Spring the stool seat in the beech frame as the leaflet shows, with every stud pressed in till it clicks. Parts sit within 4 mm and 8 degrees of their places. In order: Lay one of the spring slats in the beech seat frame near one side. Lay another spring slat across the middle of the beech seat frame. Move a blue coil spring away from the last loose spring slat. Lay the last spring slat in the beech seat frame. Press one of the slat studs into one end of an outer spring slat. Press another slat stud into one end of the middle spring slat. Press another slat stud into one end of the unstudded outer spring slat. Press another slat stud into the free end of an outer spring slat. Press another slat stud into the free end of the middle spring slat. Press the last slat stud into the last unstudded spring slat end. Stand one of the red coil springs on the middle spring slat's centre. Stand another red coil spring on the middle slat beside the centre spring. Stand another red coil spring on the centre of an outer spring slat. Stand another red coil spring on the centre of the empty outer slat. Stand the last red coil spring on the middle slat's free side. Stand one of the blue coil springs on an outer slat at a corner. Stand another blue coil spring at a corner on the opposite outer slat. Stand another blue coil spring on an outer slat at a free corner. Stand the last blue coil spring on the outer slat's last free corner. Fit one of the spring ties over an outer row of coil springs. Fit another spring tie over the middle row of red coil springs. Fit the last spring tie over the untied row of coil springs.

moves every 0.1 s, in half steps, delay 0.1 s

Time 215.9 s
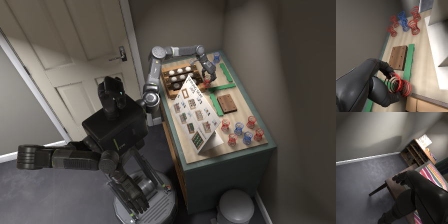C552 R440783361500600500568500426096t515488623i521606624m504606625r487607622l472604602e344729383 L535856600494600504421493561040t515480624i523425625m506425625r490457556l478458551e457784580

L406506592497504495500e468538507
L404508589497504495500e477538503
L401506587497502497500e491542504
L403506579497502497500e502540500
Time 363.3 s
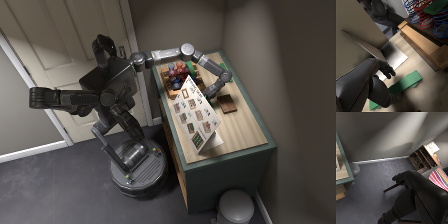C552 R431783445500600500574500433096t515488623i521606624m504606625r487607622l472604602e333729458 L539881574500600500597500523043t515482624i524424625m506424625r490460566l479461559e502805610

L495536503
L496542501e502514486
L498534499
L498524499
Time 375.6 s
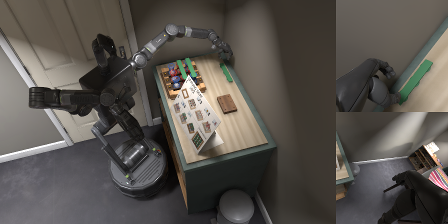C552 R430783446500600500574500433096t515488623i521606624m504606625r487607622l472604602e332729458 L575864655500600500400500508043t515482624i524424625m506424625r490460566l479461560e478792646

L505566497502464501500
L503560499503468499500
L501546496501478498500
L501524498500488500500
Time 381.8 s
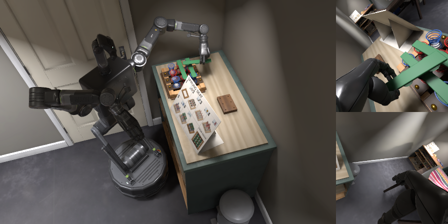C552 R430783446500600500574500433096t515488623i521606624m504606625r487607622l472604602e333729458 L529851637499600501502499600027t515475624i524433625m507433625r490457556l478458551e461784657

L438500476501554503500
L439500474501552503500
L437500473501552503500
L435500473501552503500
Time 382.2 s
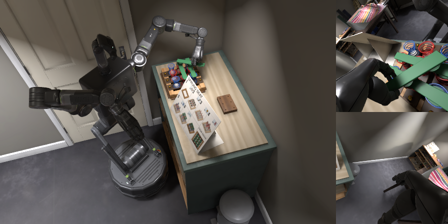C552 R430783446500600500574500433096t515488623i521606624m504606625r487607622l472604602e333729458 L517852633498600501538499593027t515475624i524433625m507433625r490457556l478458551e458783658

L433500472501554503500
L431500471499554502500e489486503
L430502471499554502500e487476500
L426502470501552503500
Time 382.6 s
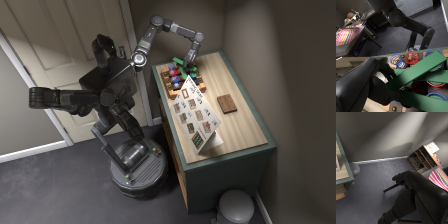C552 R430783446500600500574500433096t515488623i521606624m504606625r487607622l472604602e333729458 L504852628498600503569499573027t515475624i524433625m507433625r490457556l478458551e455781659

L422504468501552503500
L422504468499550502500
L426508470499548502500
L437512473502542501500
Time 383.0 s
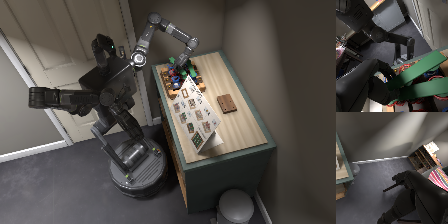C552 R430783445500600500574500433096t515488623i521606624m504606625r487607622l472604602e333729458 L489853622499600503590500543027t515475624i524433625m507433625r490457556l478458551e451777659

L456512481502532501500t503480494
hold
L495500496499504502500
hold
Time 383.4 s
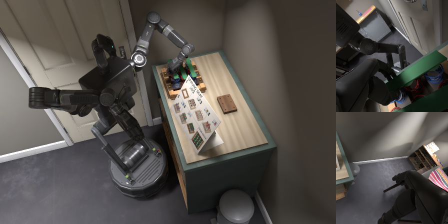C552 R430783446500600500574500433096t515488623i521606624m504606625r487607622l472604602e333729458 L480856619500600504598499522027t516475624i524433625m507433625r490457556l478458551e450776659

hold
L503506497
L503514497498502499500
L503520497
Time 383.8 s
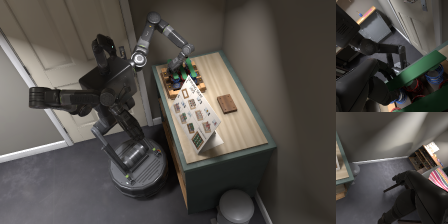C552 R430783446500600500574500433096t515488623i521606624m504606625r487607622l472604602e333729458 L480856619499600504597500522027t516475624i524433625m507433625r490457556l478458551e451776659

L503518497
L501516498
L499514497
L499510497
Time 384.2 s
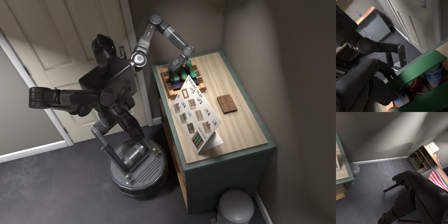C552 R430783446500600500574500433096t515488623i521606624m504606625r487607622l472604602e333729458 L480860619499600503598500521027t516475624i524433625m507433625r490457556l478458551e452777659

L501508496
hold
hold
hold
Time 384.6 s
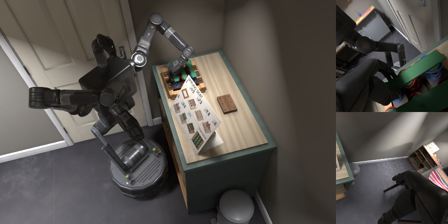C552 R430783446500600500574500433096t515488623i521606624m504606625r487607622l472604602e333729458 L480862619499600503598500521026t516475624i524433625m507433625r490457556l478458551e453777658

Lt500490498i499505499m500505499
Lt501500500i500501500m500501500
Lt500501500i500499500m500499500
Lt500501500i500498500m500498500
Lt500501500i500498500m500497500
L499500497t500502500i500497500m500497500
Lt500507500i500493500m500493500r500500503l500501503
L499498497t499505500r500501504
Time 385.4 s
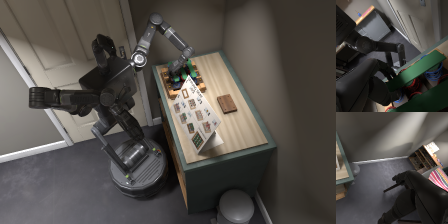C552 R430783446500600500574500433096t515488623i521606624m504606625r487607622l472604602e333729458 L480863619500600503598500521033t516478624i524430626m507430626r490457556l478458551e453777659

Lr500502507l501502506
Li499499500l501501503
Lr500499503l500500503
Lr500500502l500500502
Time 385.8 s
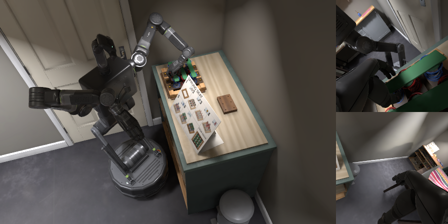C552 R430783446500600500574500433096t515488623i521606624m504606625r487607622l472604602e333729458 L480863619500600503598500521044t515483624i524424626m507424626r490459563l478460556e453777659

L501496496r500500502
L501494496
L501484498r500501501l501500501
L499470497r500501501
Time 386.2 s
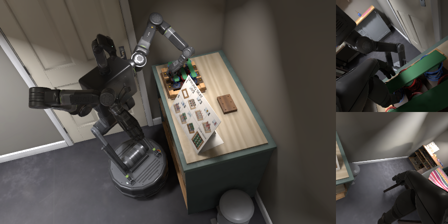C552 R430783446500600500574500433096t515488623i521606624m504606625r487607622l472604602e333729458 L480862619500600503598500521044t515483624i523424626m507424626r490459565l478460558e453777659

L494452494
L486438485l500501501
L468436471498498499500
L444446452
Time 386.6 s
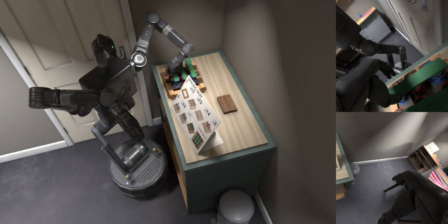C552 R430783446500600500574500433096t515488623i521606624m504606625r487607622l472604602e333729458 L478852618500600503598500521044t515483624i523424626m507424626r490460566l479461559e449775659

L430458444497500501500
L434468445497500501500
L446476453497500501500
L457480463497500501500
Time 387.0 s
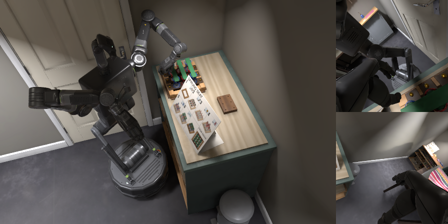C552 R430783445500600500574500433096t515488623i521606624m504606625r487607622l472604602e333729458 L466845608500600501598500522044t515483624i523424626m507424626r490460566l478461560e443772660

L471486474
L485492487
hold
hold
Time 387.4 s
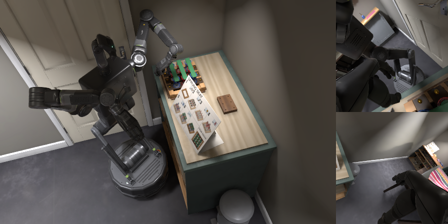C552 R430783446500600500574500433096t515488623i521606624m504606625r487607622l472604602e333729458 L460842604500600501598500522044t515483624i523424626m507424626r490460566l478461560e441772661

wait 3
L501500496
hold
hold
L501498496
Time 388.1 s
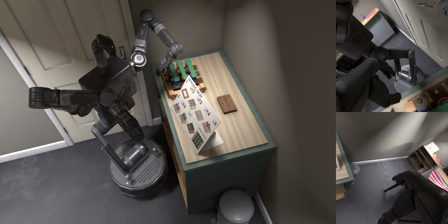C552 R430783446500600500574500433096t515488623i521606624m504606625r487607622l472604602e333729458 L461843604500600500598500522044t515483624i523424626m507424626r490460566l478461560e441772660

hold
hold
hold
hold
